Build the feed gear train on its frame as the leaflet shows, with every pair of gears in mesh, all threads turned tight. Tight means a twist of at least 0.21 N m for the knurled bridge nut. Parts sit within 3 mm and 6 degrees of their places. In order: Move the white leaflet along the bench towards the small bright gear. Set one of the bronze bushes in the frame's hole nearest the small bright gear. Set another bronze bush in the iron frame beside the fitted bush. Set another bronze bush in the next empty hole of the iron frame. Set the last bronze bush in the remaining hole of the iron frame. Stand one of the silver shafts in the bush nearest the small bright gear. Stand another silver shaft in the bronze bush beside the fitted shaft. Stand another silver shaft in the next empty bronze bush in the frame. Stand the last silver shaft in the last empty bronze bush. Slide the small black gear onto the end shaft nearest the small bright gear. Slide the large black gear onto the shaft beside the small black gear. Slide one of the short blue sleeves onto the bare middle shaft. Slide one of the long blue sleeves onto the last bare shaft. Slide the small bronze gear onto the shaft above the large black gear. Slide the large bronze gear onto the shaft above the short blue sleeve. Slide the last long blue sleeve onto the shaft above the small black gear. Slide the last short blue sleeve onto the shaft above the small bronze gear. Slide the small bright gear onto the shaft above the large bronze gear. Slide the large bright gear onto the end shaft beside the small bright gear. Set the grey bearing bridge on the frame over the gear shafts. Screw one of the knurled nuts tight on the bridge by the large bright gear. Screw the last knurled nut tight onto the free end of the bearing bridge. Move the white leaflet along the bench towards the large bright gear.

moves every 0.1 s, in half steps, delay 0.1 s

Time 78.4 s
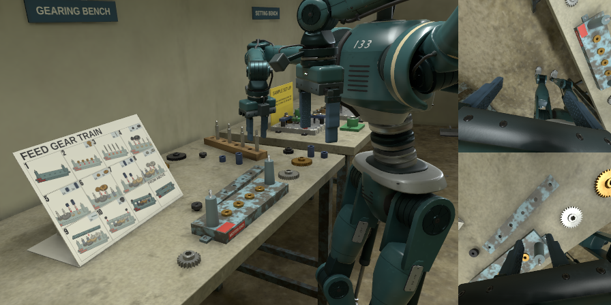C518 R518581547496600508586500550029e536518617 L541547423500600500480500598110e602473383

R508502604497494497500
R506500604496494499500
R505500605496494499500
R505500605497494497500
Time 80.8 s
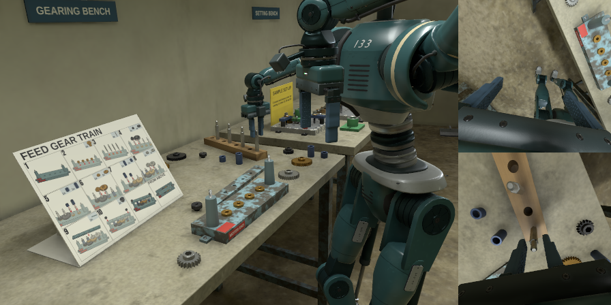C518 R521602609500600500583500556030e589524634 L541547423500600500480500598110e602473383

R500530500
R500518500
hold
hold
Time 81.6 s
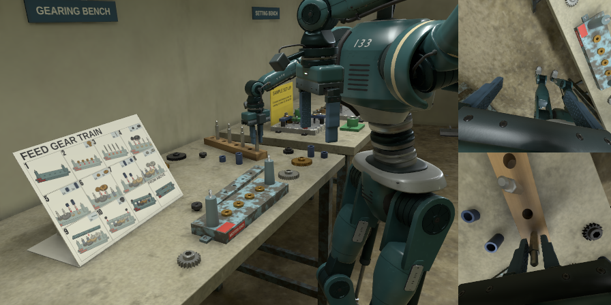C518 R521606609500600501583500556014e588524634 L541547423500600500480500598110e602473383

hold
hold
R500498500
R500482500
R500464500
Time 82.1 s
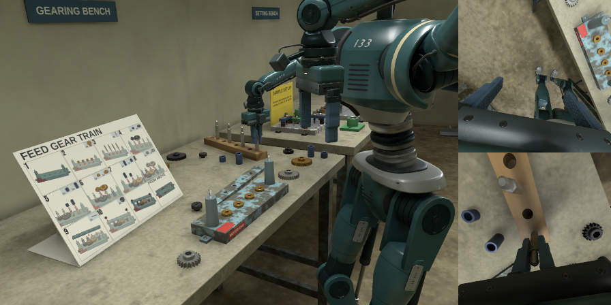C518 R521605609500600500583500556014e588524634 L541547423500600500480500598110e602473383

R500452500
R501448498
R500446500
R500444496e507506499
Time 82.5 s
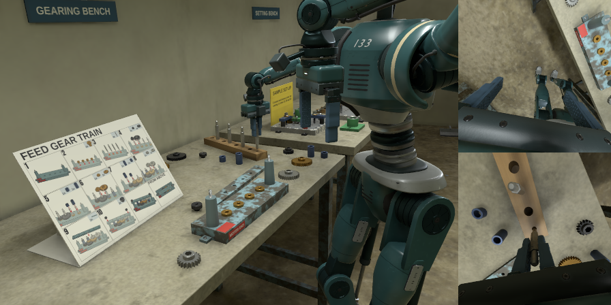C518 R521595609500600500583500556014e591524634 L541547423500600500480500598110e602473383

R493446469e489510500
R487450441500498500500
R480470415500496500500
R476492398501496498500
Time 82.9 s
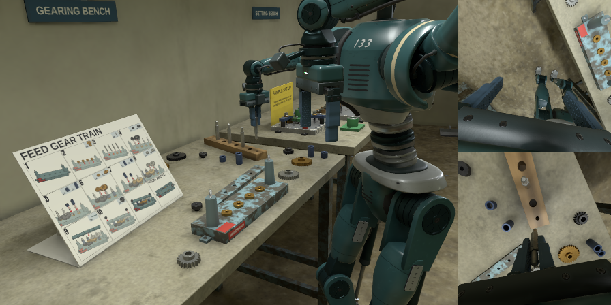C518 R519584598499600500582500557014e585524634 L541547423500600500480500598110e602473383

R476500389498496499500
R475500391498494499500
R477500392
R477502392499496502500
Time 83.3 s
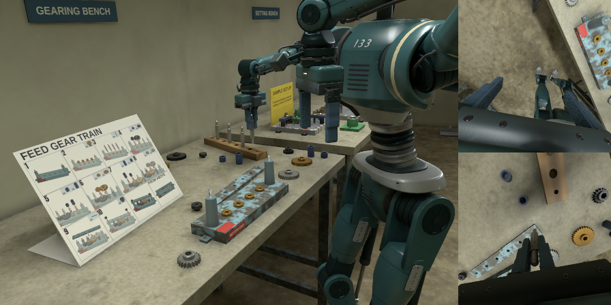C518 R514584577501600500580499560014e562522631 L541547423500600500480500598110e602473383

R475502391499494502500
R473500390e388484442
R475500391498496499500
R474500393500494500500
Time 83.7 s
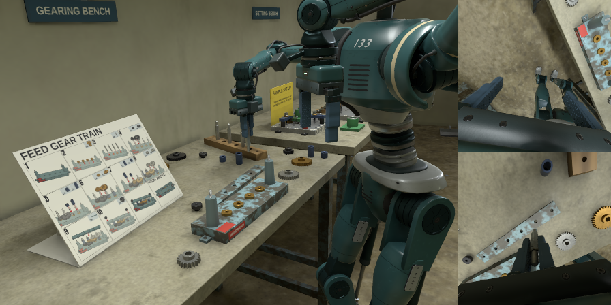C518 R509584550500600500578500563014e538519619 L541547423500600500480500598110e602473383

R475500391
R475500391499496502500
R475500391497494501500
R475500391e437496406
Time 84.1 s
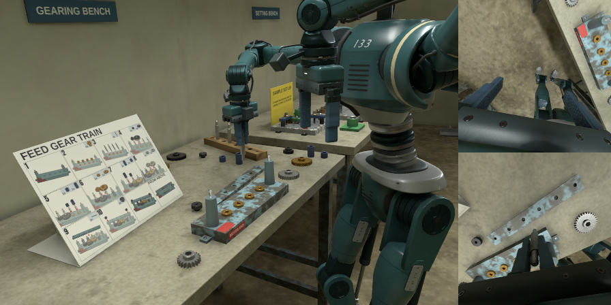C518 R504584529500600500576500565014e520519600 L541547423500600500480500598110e602473383

R477502392498496499500e445496400
R476502389499494502500e453500393
R475500391499494502500e463504394
R475498391e472504394
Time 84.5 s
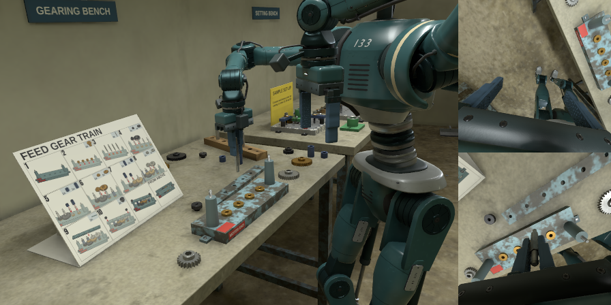C518 R500585505500600500573500568014e509519577 L541547423500600500480500598110e602474383

R475500391498496499500e479506390
R474502393499494502500
R476504404499494502500
R481508419
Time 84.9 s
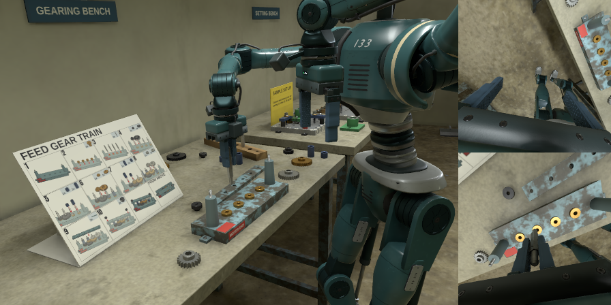C518 R495585482500600500571500570014e507520554 L541547423500600500480500598110e602473383

R487516447498498499500
R492520473
R495514491
hold
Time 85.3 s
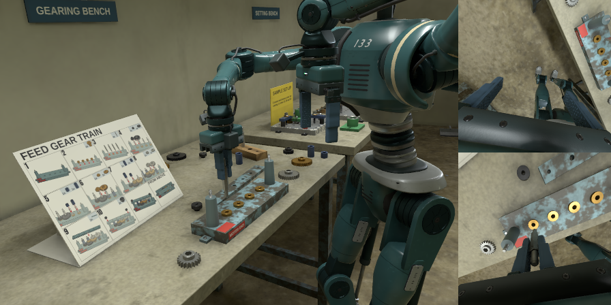C518 R492589472501600499570500571014e508523545 L541547423500600500480500598110e602473383

R500500500
hold
R499504502
R499520502501500503500
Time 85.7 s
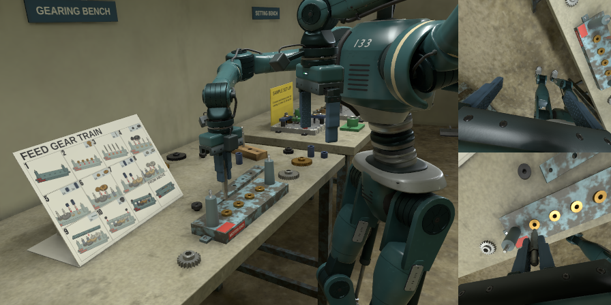C518 R492589472501600499570500571014e507523546 L541547423500600500480500598110e602473383

R499538502
R500542500
R499534502
R499524502
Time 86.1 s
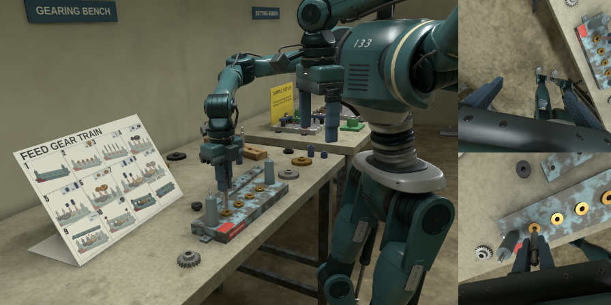C518 R492597472500600500570500571014e508527545 L541547423500600500480500598110e602473383

R502522501
R500512500
R500504500
hold
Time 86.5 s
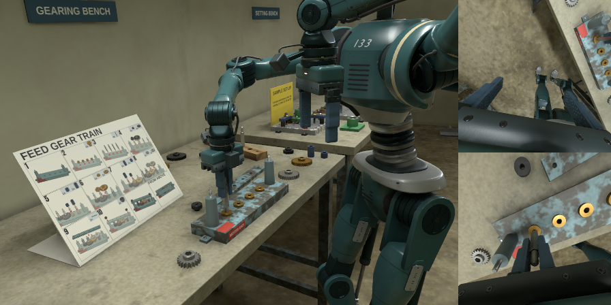C518 R492600472500600500570501571014e508528545 L541547423500600500480500598110e602473383

hold
R500512500
R500524500
R500520500
R500508500500500500512
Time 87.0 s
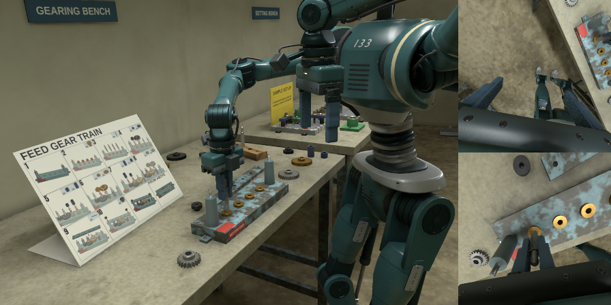C518 R492603472500600500570500571014e508530544 L541547423500600500480500598110e602473383

hold
R500502500
hold
R500496500
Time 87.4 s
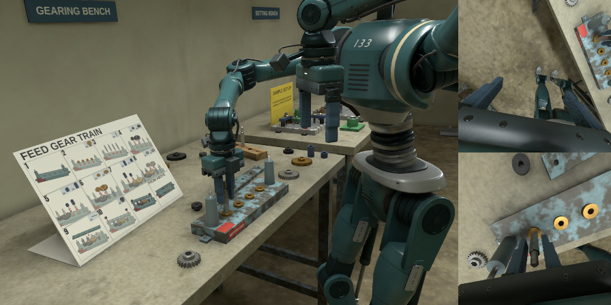C518 R492604472500600500570500571026e508531544 L541547423500600500480500598110e602473383

R500482500
R500464500
R500454500
R500452500
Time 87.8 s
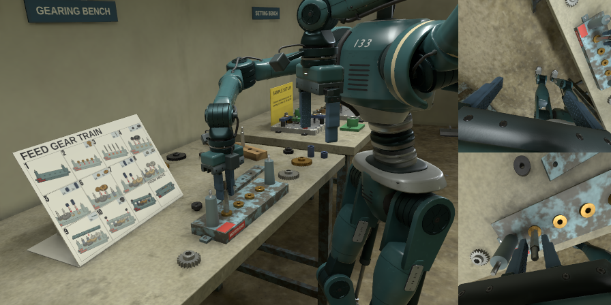C518 R492597472500600500570501571026e508527545 L541547423500600500480500598110e602473383

R500450500
R499448502
R501442513
R504438532500500500504
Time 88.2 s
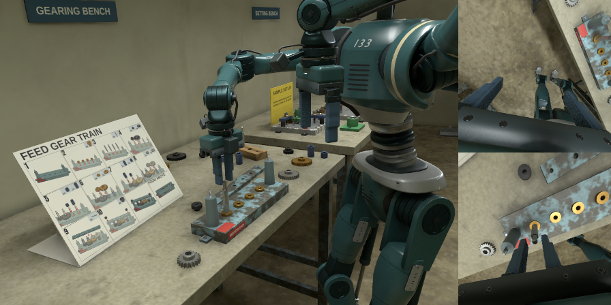C518 R492588472500600500570500571026e507521547 L541547423500600500480500598110e602473383

R508458566
R509484594500502500500
R511498608500504500500
R512500608
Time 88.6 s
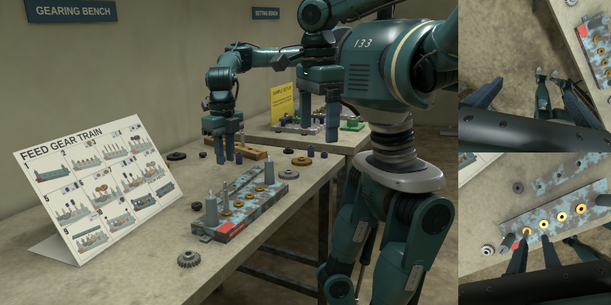C518 R494580488499600499571501571027e507518566 L541547423500600500480500598110e602473383

R514502609503502499500e523490604
R514502611503504499500
R512502608
R512502608501502498500
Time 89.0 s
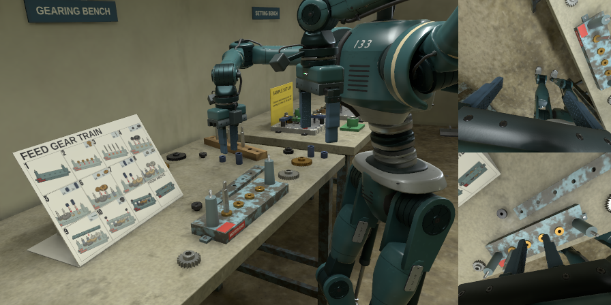C518 R496580514499600500573501569030e514516588 L541547423500600500480500598110e602474383

R512502608501502498500
R512502608500504500500
R512502608
R512502608501502498500
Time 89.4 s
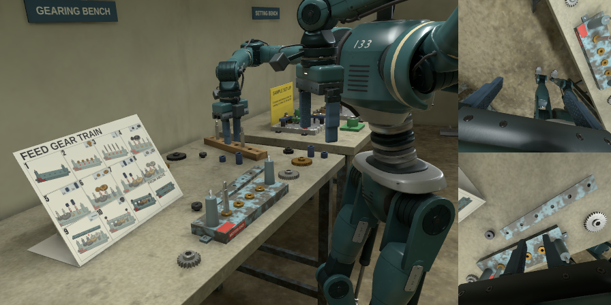C518 R498581535499600499574501567030e527518608 L541547423500600500480500598110e602474383

R512500608501504498500e578500570
R512500608
R512500608
R512502608503502499500
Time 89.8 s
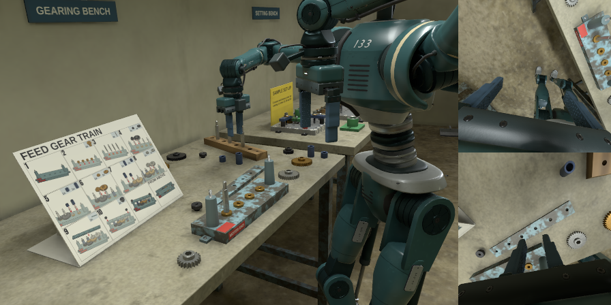C518 R501581561499600499575501566030e545519623 L541547423500600500480500598110e602474383

R511502608503504499500
R511502606500504500500
R511502608500504500500
R511500608
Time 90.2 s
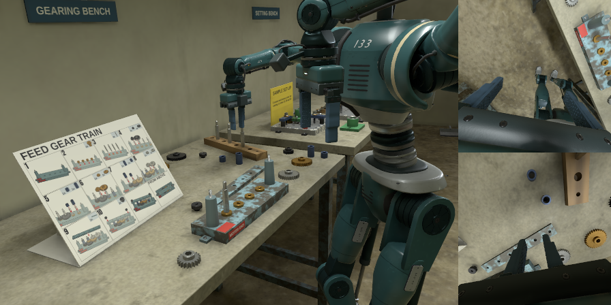C518 R503581582499600499577501564030e563522631 L541547423500600500480500598110e602474383

R511500608
R512502608501502498500
R512502608501504498500
R510502603500504500500e544510503
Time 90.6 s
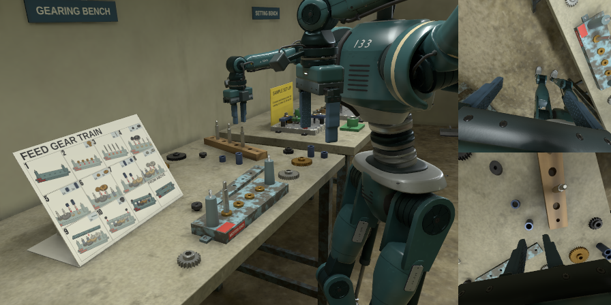C518 R505581605500600500578500563030e577523634 L541547423500600500480500598110e602474383

R509506594e534510501
R509510579502502501500e528508500
R505516552
R502520527
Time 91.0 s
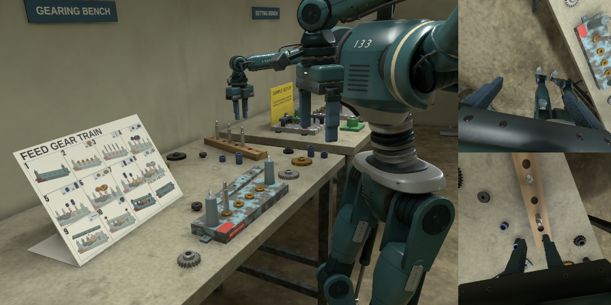C518 R507583625500600500579500561030e583524634 L541547423500600500480500598110e602473383

R500514511
hold
hold
hold
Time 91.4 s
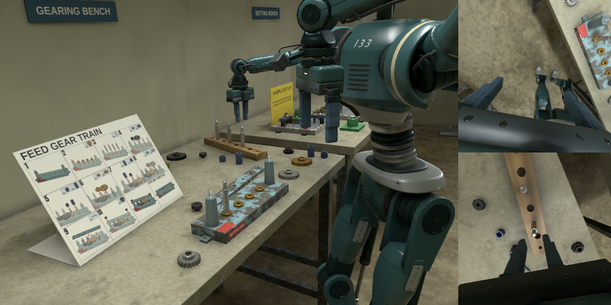C518 R507585627500600500579500561030e583524634 L541547423500600500480500598110e602473383

R500514500500506500500
R500530500500512500500
R499538502
R498538499
